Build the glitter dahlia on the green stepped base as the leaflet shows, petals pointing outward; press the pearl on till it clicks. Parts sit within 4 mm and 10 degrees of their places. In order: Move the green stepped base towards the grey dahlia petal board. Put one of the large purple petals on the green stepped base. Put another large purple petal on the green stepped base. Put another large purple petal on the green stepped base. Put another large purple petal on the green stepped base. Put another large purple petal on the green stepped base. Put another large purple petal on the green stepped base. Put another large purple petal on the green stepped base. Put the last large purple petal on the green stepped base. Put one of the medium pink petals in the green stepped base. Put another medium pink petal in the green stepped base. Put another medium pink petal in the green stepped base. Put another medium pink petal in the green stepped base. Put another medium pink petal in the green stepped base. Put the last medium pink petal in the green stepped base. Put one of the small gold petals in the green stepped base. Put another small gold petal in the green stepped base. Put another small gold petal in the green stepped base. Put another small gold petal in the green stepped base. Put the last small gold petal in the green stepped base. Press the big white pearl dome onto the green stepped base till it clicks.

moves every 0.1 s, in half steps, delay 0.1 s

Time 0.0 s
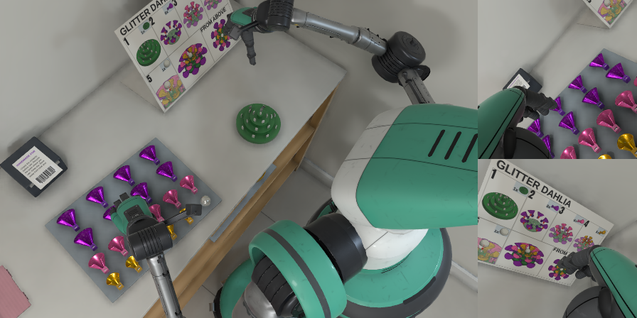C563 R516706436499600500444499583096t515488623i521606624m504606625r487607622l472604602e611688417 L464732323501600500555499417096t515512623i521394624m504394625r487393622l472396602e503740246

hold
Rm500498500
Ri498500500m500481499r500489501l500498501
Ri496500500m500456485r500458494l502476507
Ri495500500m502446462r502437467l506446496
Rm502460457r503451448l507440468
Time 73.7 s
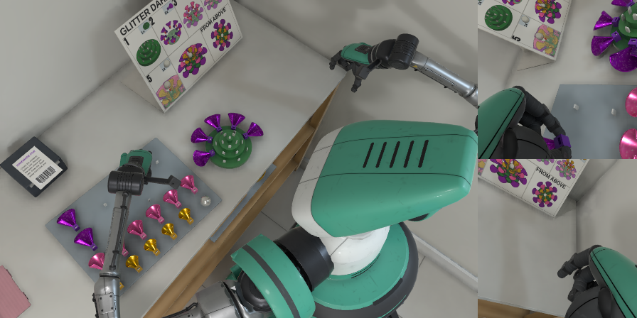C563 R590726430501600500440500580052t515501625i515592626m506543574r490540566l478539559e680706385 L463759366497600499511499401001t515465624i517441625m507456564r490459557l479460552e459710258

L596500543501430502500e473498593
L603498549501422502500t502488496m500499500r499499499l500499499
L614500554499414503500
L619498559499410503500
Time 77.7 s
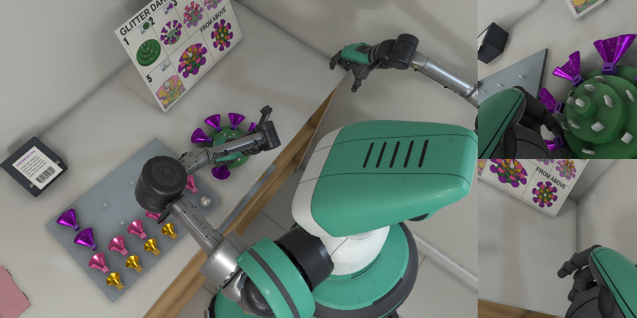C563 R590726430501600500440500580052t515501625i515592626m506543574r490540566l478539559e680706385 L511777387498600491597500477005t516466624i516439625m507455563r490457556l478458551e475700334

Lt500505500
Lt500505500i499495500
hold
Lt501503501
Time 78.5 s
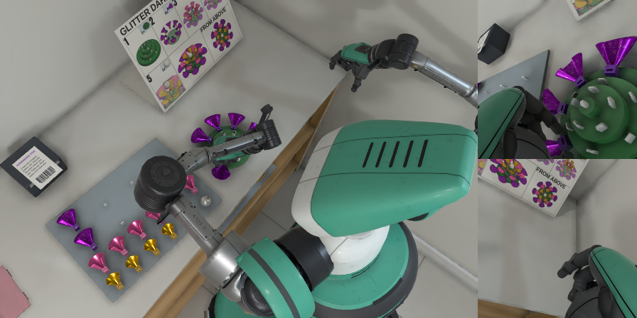C563 R590726431501600500440500580052t515501625i515592626m506543574r490540566l478539559e680707385 L511773386498600491597500477009t516469624i515435625m507457573r490459565l479461558e475698333

L494438496500504500500m499499502r500500501l500500501e504438485
L486440489500510500500e490446469
L460450477500524500500r500500501e465462439
L433466461502542499500e437486399
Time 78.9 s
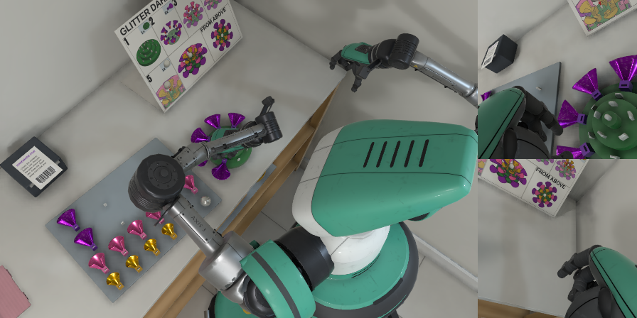C563 R590726431501600500440500580052t515501625i515592626m506543574r490540566l478539559e680706385 L507761384497600491595500469011t515472624i515434625m506456574r490460566l479461559e472688326

L406482447502558499500
L393494433502568499500
L390498428502572499500
L394498426504572498500
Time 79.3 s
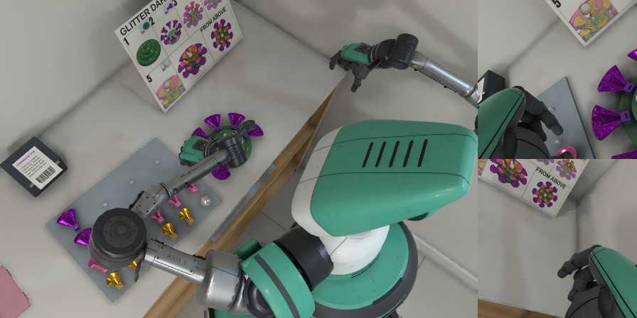C563 R590726431501600500440500580052t515501625i515592626m506543574r490540566l478539559e680706385 L486759372495600494572500430012t515472624i515434625m506456574r490460566l479461559e457691290

L399498426501568497500
L404500428501564497500
L407500429501562497500
L409500430502562499500
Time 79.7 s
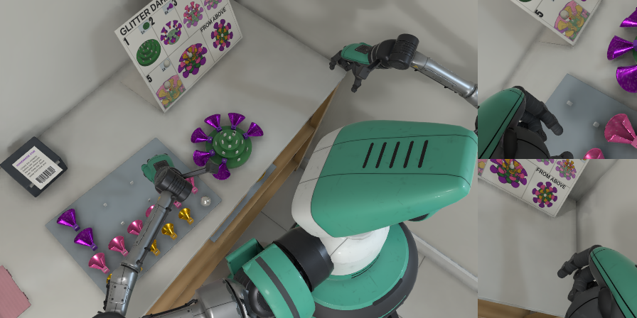C563 R590726430501600500440500580052t515501625i515592626m506543574r490540566l478539559e680706385 L467759358496600497532499405012t515472624i515434625m506456574r490460566l479461559e462706252

L411500429502562499500
L412500427499562498500
L410500423499564498500e523522474
L409500417499566498500e507512492
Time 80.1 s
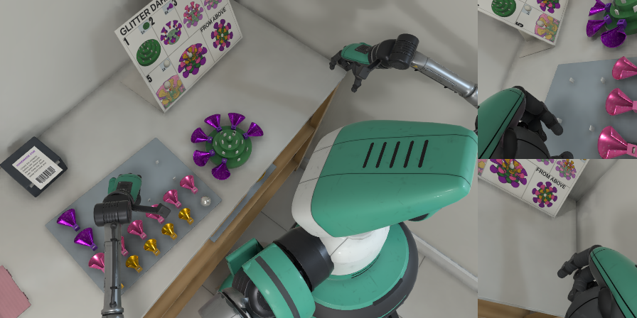C563 R590726430501600500440500580052t515501625i515592626m506543574r490540566l478539559e680707385 L448759343497600500489500401012t515472624i515434625m506456574r490460566l479461559e469713239

L406500410496572497500e493498512
L407502407496574497500
L418508415496566497500
L435518433496552497500
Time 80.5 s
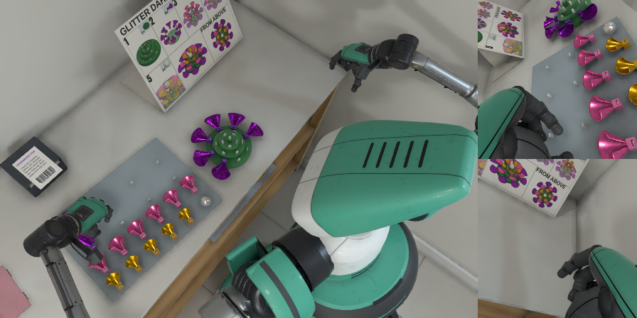C563 R590726430501600500440500580052t515501625i515592626m506543574r490540566l478539559e680706385 L430759325499600501444501417012t515472624i515434625m506456574r490460566l479461559e467711243

L460528457496534500500
L481536478496518502500
L494538492496508502500
L499536498
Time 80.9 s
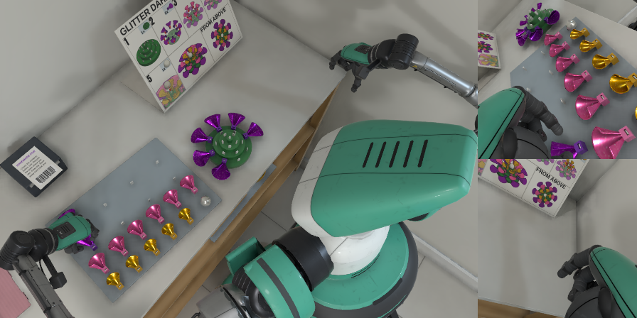C563 R590726430501600500440500580052t515501625i515592626m506543574r490540566l478539559e680706385 L424766319500600500431500427012t515472624i515434625m506456574r490460566l479461559e464709247

L500528500
L500520500
hold
L502504499
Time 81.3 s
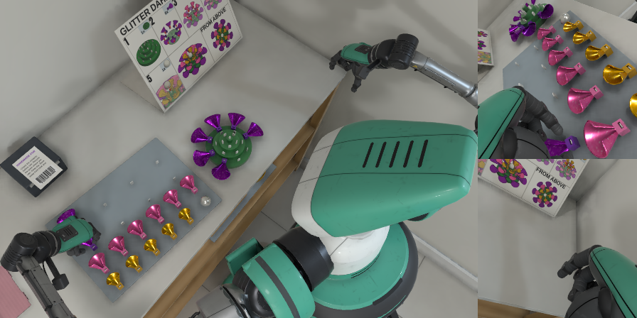C563 R590726430501600500440500580052t515501625i515592626m506543574r490540566l478539559e680706385 L424771319500600500431500428012t515472624i515434625m506456574r490460566l479461559e464709248

L502500499
hold
L501502502
L503510505
L505518506
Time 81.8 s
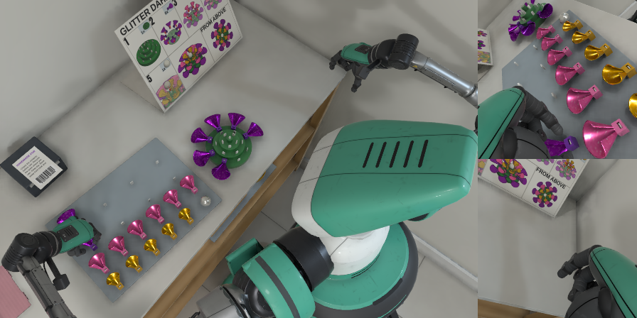C563 R590726430501600500440500580052t515501625i515592626m506543574r490540566l478539559e680706385 L424771319499600500431499428012t515472624i515434625m506456574r490460566l479461559e464709248

L505526506
L504530505502500499500
L502526504
L500518500
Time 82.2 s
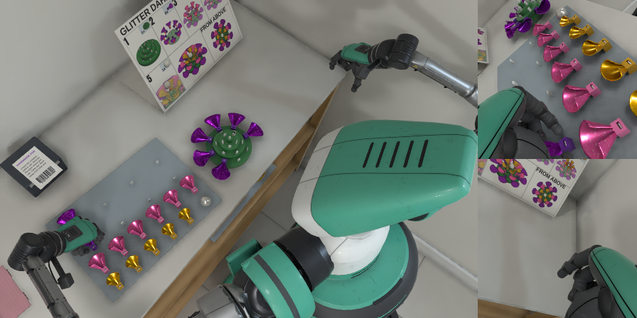C563 R590726430501600500440500580052t515501625i515592626m506543574r490540566l478539559e680706385 L425777320500600500431500428012t515472624i515434625m506456574r490460566l479461559e463709249

hold
hold
hold
hold
Lt500499500i500501500
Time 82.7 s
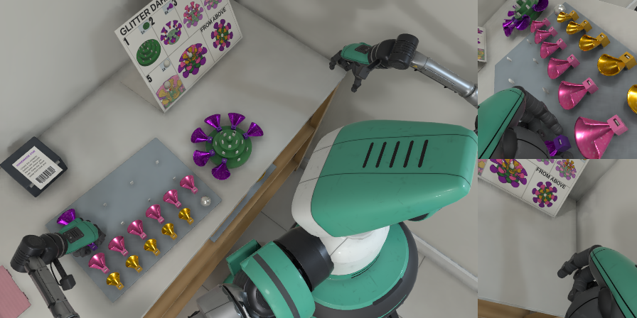C563 R590726430501600500440500580052t515501625i515592626m506543574r490540566l478539559e680706385 L425778320500600500431500428012t515472624i515434625m506456574r490460566l479461559e463709249

Lt500495500i500505500
hold
Lt500495500i500506500
Lt500496500i501506500
Lt500496500i501506500
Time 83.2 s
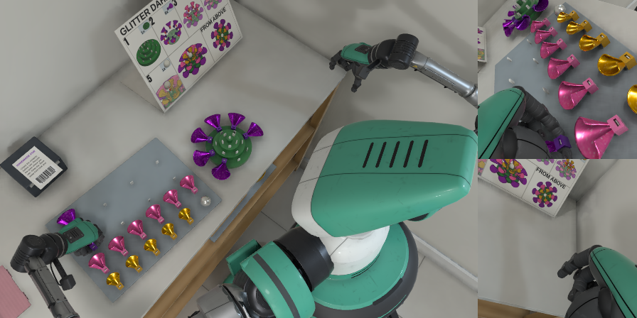C563 R590726430501600500440500580052t515501625i515592626m506543574r490540566l478539559e680706385 L425778320500600500431500428004t515467625i516440626m506456575r490460566l479461559e463709249

Lt501497499i501504499m500500499
Lt501493498i501507497m500500497r500500498l500499498
L500500500t501489496i501511495r500500497l501500497
L500492500m500500497l501499497
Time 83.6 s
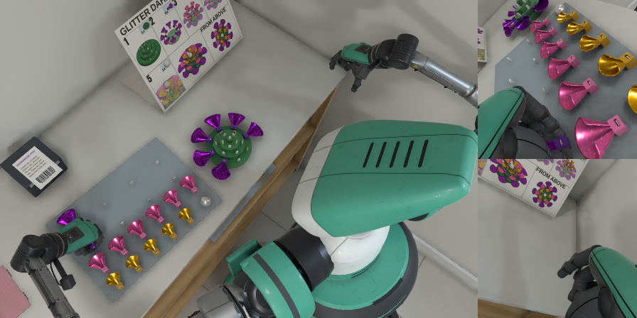C563 R590726431501600500440500580052t515501625i515592626m506543574r490540566l478539559e680706385 L425778320500600500431500428002t515466624i516442625m506456572r490459564l479461558e463709249

L500478500t501488496i502512496m500500497r500500497l501499497
L500460500m500500497r500500497
L500444500m500500497l500500498
L505436502499502498500m500500497r500499497l500500498
